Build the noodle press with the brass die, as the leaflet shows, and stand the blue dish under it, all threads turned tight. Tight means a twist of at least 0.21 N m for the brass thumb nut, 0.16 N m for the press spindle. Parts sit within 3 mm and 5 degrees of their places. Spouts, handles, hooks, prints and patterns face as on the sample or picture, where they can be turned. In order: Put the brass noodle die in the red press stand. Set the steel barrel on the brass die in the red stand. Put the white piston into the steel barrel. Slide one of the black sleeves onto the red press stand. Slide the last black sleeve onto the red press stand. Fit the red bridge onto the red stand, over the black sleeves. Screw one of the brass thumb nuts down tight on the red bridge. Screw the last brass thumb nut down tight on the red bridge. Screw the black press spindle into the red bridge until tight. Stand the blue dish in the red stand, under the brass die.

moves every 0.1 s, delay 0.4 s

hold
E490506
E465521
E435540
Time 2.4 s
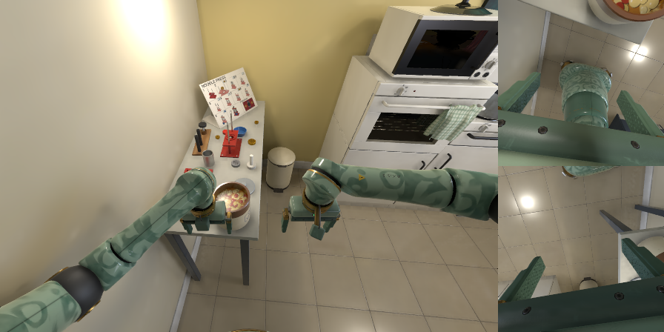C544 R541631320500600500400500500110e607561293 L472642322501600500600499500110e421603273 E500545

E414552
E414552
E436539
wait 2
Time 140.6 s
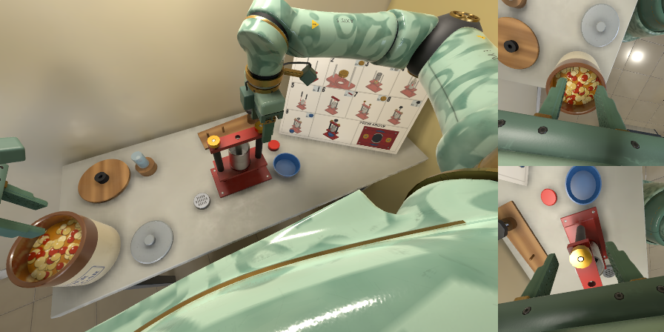C560 R508594332500600500531500405068e580546334 L411586272500600500538500408041e371551214 E474560

R497499536499486500500
R496513545500484500500
R496522549500482500500
R497526548501482500500
R497528547501483501500
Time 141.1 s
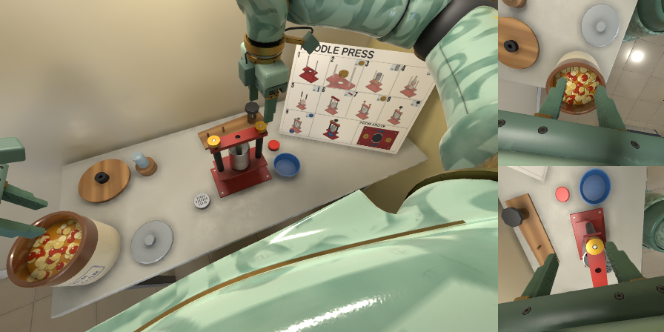C560 R507584340500600500543500410068e579539335 L411586272500600500538500408041e371551214 E474560

R497529546501483501500
R497534542501482500500
R497538537501483500500
R498540527501484501500
R499539516501486501500
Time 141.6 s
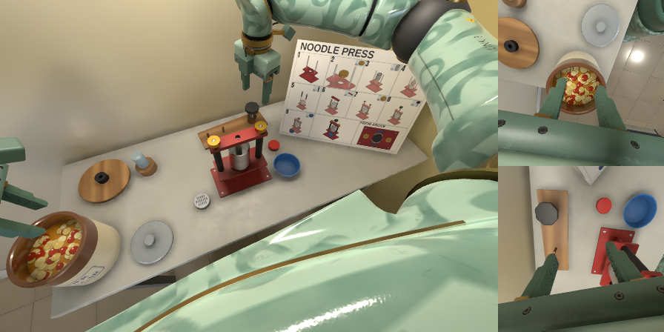C560 R505595364500600499568499427068e572541337 L411586272500600500538500408041e371551214 E474560

R500531507502491500500
R500520502
R500510500501499500500
hold
hold
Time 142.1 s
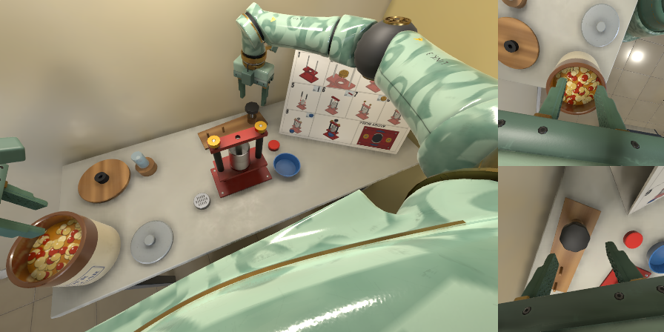C560 R504615381500600499587499451068e560549337 L411586272500600500538500408041e371551214 E474560

hold
R499505503500495500500
R498512506500490500500
R499515505500489500500
R500515502500490501500
R500510500500494501500
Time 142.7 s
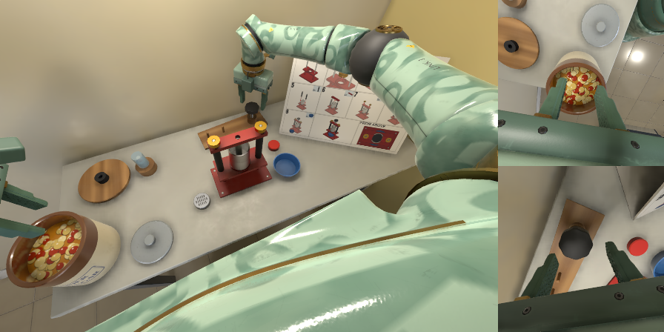C560 R504621382500600500589500454068e559552337 L411586272500600500538500408041e371551214 E474560

hold
hold
hold
R501499500500500500460
R501499500500500500460
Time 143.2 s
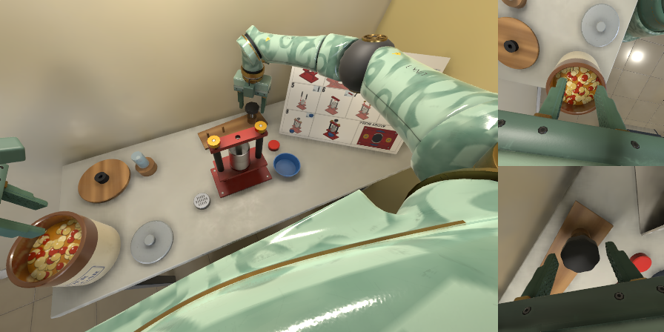C560 R503628384500600500595500470068e554555336 L411586272500600500538500408041e371551214 E474560

R500499500500500500460
R500500499500500500490
R500492499501500500490
R500479500500500500490
R500470500500499500500
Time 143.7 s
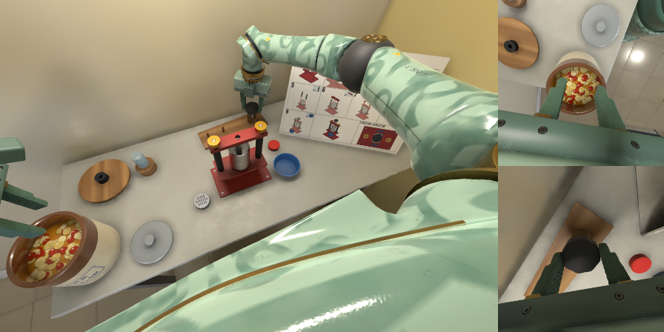C560 R504628384500600500596500470050e555555336 L411586272500600500538500408041e371551214 E474560

R500470498500497500500
R500473494500493500500
R499475487500488500500
R498476481500484500500
R497477477499483500500
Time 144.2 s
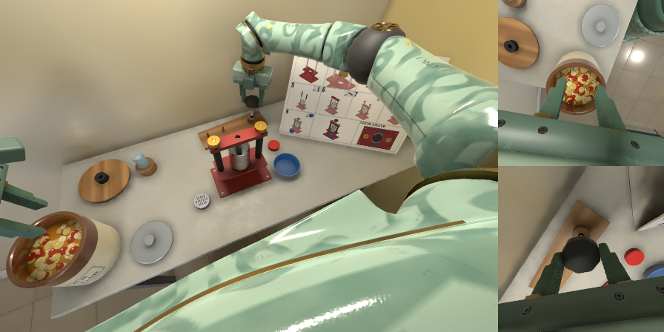C560 R503619384500600501596500472050e557551337 L411586272500600500538500408041e371551214 E474560

R497479476499483499500
R497480475499482500500
R497481474499482500500
R497481474500482500500
R497480473500482500500
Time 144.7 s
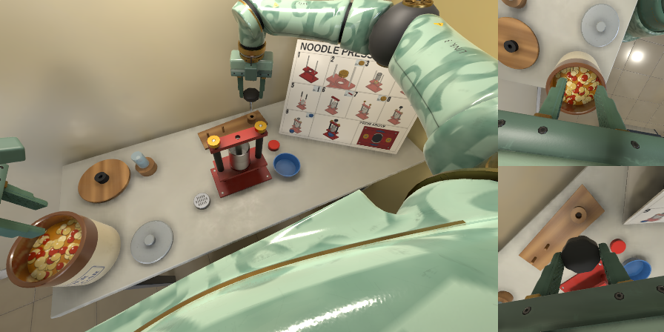C560 R502605375500600501600500497050e563543338 L411586272500600500538500408041e371551214 E474560

R497480474499483500500
R497480474499483500500
R497481474499482500500
R497481474499482500500
R497481475500483500500
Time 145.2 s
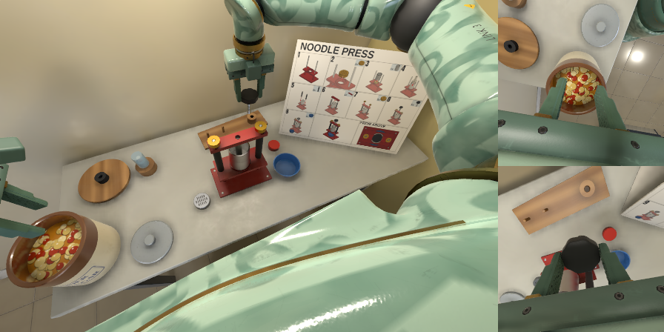C560 R501595361500600501595500532050e569536338 L411586272500600500538500408041e371551214 E474560

R497481475500483500500
R497480474499483500500
R497480474499483500500
R497481474500483500500
R496482474500482500500
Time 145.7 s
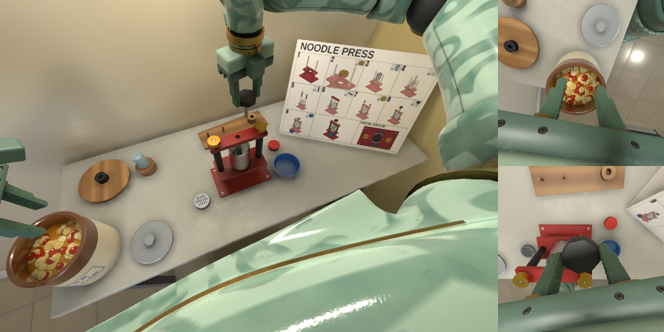C560 R499585347500600501579500561050e571530337 L411586272500600500538500408041e371551214 E474560

R496483474500483500500
R497490476499485500500
R499501482499487500500
R499508489500491500500
R500512495500496500500
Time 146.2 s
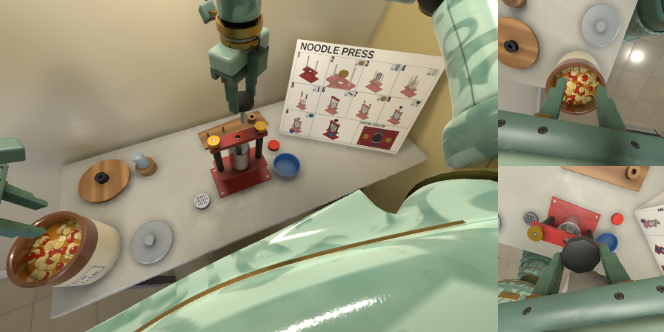C560 R497574332500600501554500584050e569523337 L411586272500600500538500408041e371551214 E474560

R500510498
hold
hold
hold
R497501501
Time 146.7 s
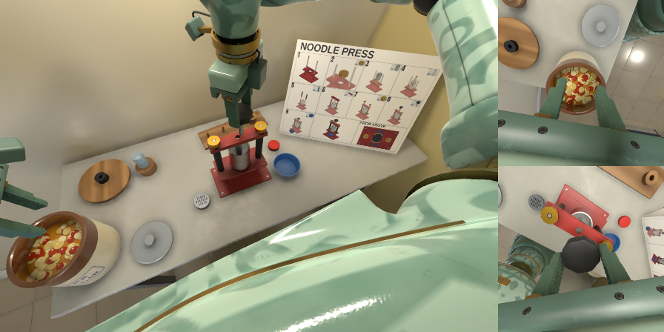C560 R496577325500600500539500592050e568523337 L411586272500600500538500408041e371551214 E474560

R493503503
R494504502
R498503501
R500504500
R500506499
R500507499
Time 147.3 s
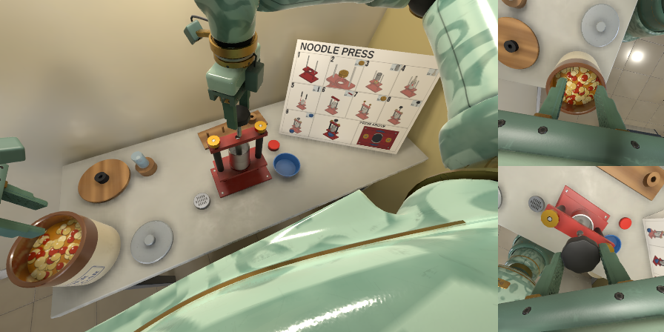C560 R495578326500600500539500592050e566524337 L411586272500600500538500408041e371551214 E474560

R500506500
R500503500
hold
hold
R500501500500522500500
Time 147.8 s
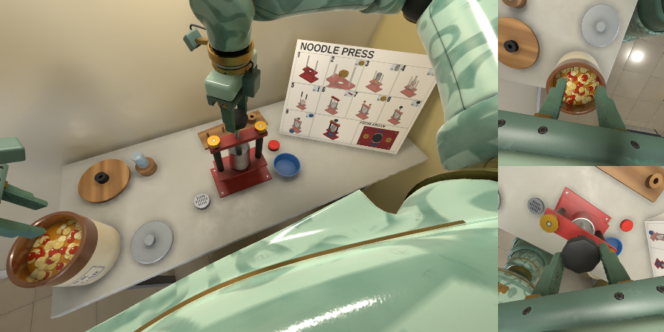C560 R494581326500600500539500592050e565526338 L411586272500600500538500408041e371551214 E474560

R500501500500545500500
R500501500500553500500
R501501500500554500500
R501501500500554500500
R501501500500554500500
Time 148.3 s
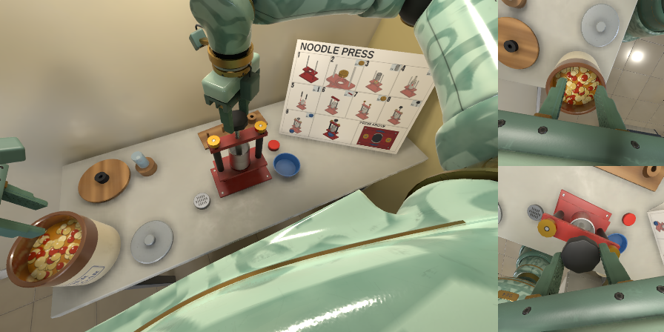C560 R494582326500600500559500581050e565527338 L411586272500600500538500408041e371551215 E474560

R501501500500554499500
R501501500500555499500
R501501500500554499500
R501501500500554499500
R501500500500554499500
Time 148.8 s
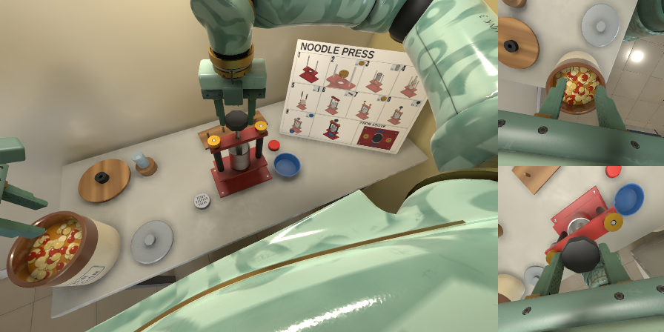C560 R494582326500600500600500492050e565533338 L411586272500600500538500408041e371551214 E474560

R501500500500554499500
R502500500500554499500
R502500500500549500500
R502500500500531500500
R502500500500511500500
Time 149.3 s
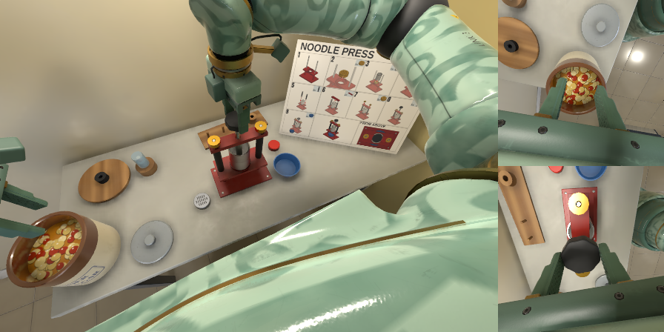C560 R494582326500600500544500410050e564540338 L411586272500600500538500408041e371551214 E474560

hold
hold
R502500499500499500510
hold
R501500500
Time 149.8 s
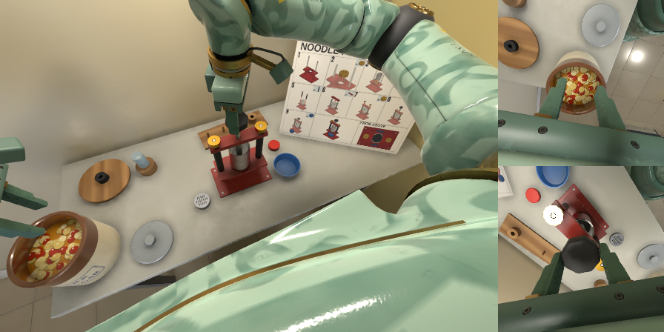C560 R494582326500600500487500401050e563545338 L411586272500600500538500408041e371551214 E474560

hold
R500499499500488500500
R500499499500468500500
R501500500500454500500
R501500500500449500500
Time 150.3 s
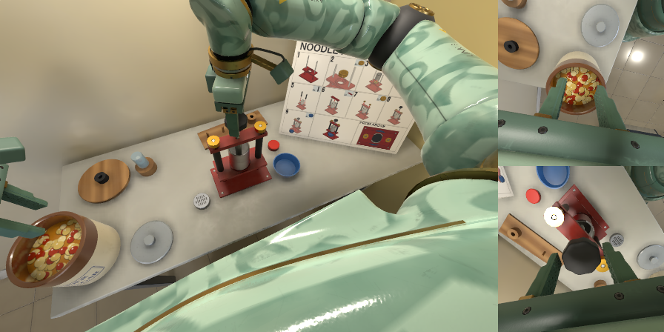C560 R494582326500600500488500401060e563545338 L411586272500600500538500408041e371551214 E474560

R500499500500449500500
R500499500500449500500
R500499500500449500500
R500500499499449500500
R500500499499449500500
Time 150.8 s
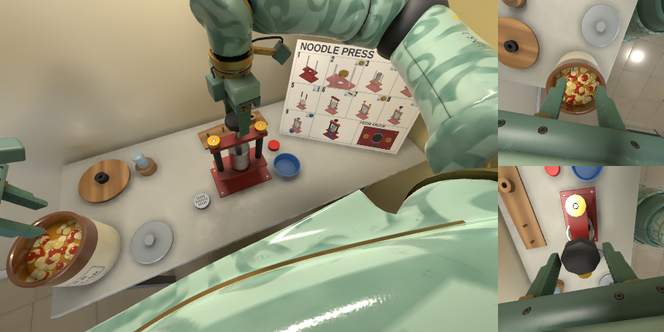C560 R494582326500600500548500412060e564540338 L411586272500600500538500408041e371551214 E474560

R500499500500449501500
R500499500500450501500
R501499500500450500500
R500499500500449500500
R500500499500449500500
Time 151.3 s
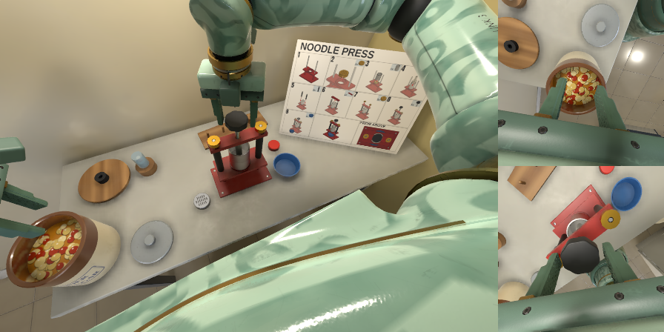C560 R494583326500600500600500501060e565533338 L411586272500600500538500408041e371551214 E474560

R500500499500449501500
R500499500499449501500
R501499500499450500500
R501499500500449500500
R500500499500449500500
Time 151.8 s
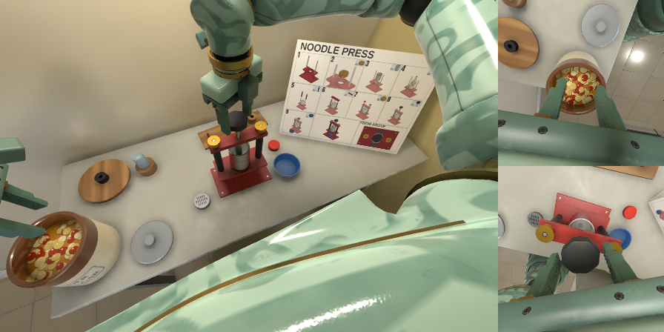C560 R494582326500600500555500584060e565527338 L411586272500600500538500408041e371551214 E474560

R500500499500449500500
R500499500500449500500
R500499500499450501500
R501500500499450500500
R501500500500449500500
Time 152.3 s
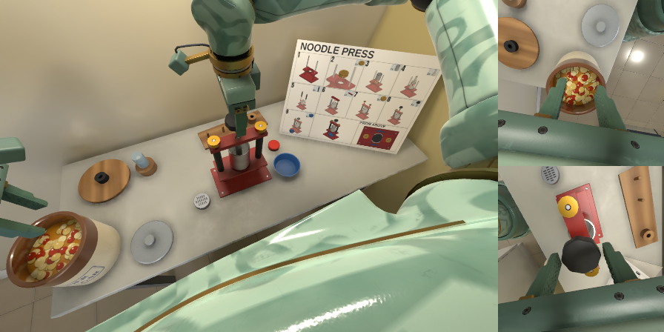C560 R494582326500600500461500592060e565522337 L411586272500600500538500408041e371551214 E474560

R500499499500448500500
R500499499500448500500
R501500500499449500500
R500499500499450500500
R500500500500461500500
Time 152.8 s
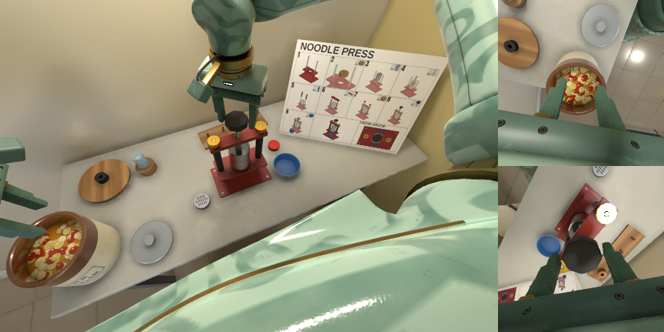C560 R494582326500600500402500519060e565518336 L411586272500600500538500408041e371551214 E474560

R500500500500482501500
hold
R501499499500500500500
hold
R500499500500500500460
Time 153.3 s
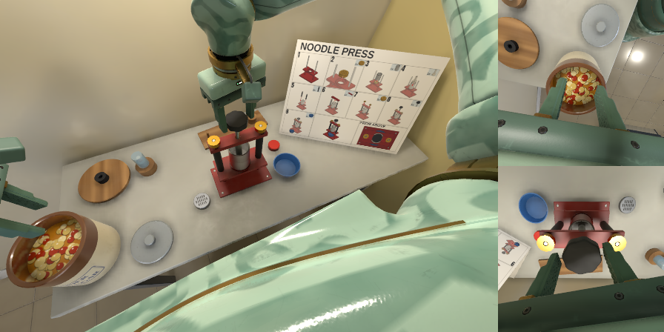C560 R494582326500600500420500440060e564514335 L411586272500600500538500408041e371551214 E474560

R500500500500500500460
R501500500500501499460
R501500500500501500490
R501500500501512500490
R501500500501532499490
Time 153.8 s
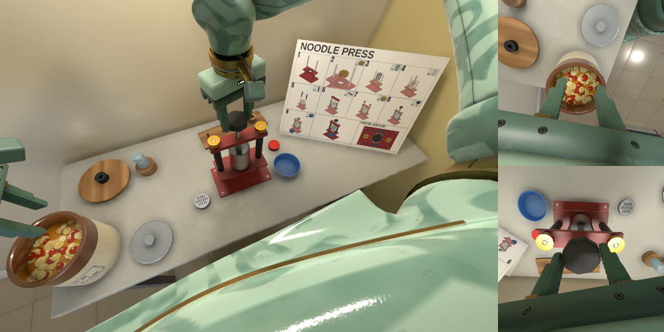C560 R494582326500600499421500438051e565514335 L411586272500600500538500408041e371551215 E474560

R501500500500547499500
R501500500500551499500
R501500500500551499500
R501500500500552499500
R502500500500552499500
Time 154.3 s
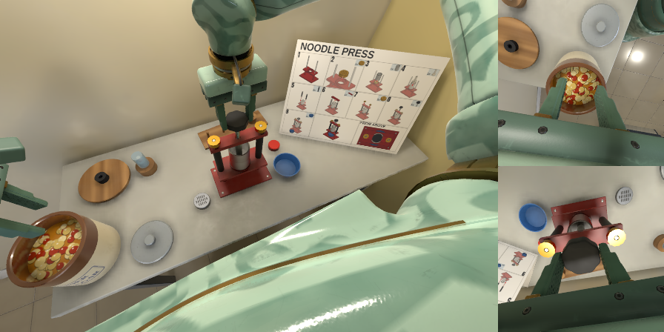C560 R494582326500600500409499458050e565515336 L411586272500600500538500408041e371551214 E474560

R502500500500552499500
R502500500500551498500
R502500500500551499500
R502500500500552499500
R502500500500552499500
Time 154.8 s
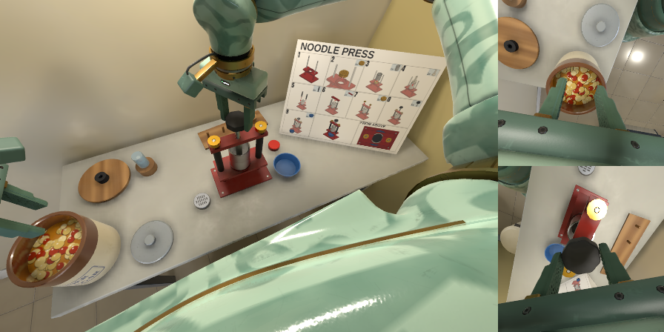C560 R494582326499600500420499561050e566519337 L411586272500600500538500408041e371551214 E474560

R502500500499552499500
R502500500499552499500
R502500500499551499500
R502500499500551499500
R502500499500552500500
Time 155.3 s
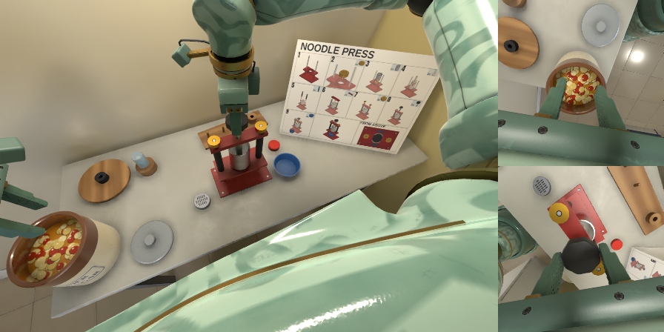C560 R494583326499600501506500600050e566523337 L411586272500600500538500408041e371551214 E474560

R502500499500552500500
R502500499500551500500e499516501
R501500499500551500500
R501500499499552500500
R501500499499552500500
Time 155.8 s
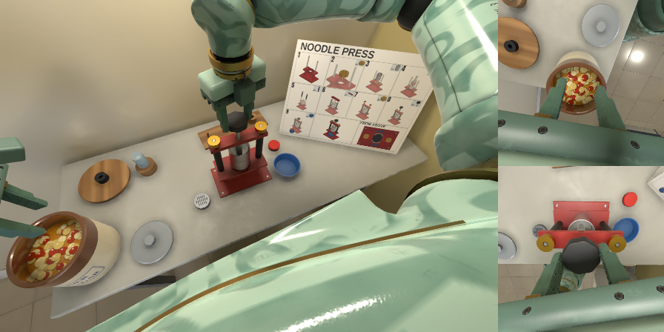C560 R494583326500600501581500559050e566528338 L411586272500600500538500408041e371551214 E474560

R501500499500551500500
R501500499500550499500
R501500499500551500500
R501500499500552500500
R500500499500552500500
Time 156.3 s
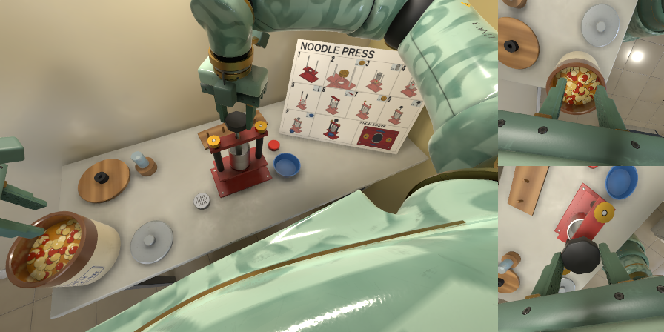C560 R494583326500600500590500456050e565536338 L411586272500600500538500408041e371551214 E474560

R500500499500551500500
R500500499500539500500
R500500500500518500500
R500500500500504500500
hold
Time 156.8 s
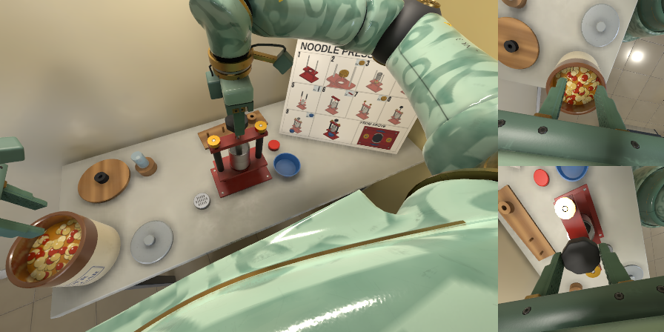C560 R494583326500600500514500401050e564542338 L411586272500600500538500408041e371551214 E474560

hold
R500500500500500500510
hold
hold
R501499499
R501499499500488500500
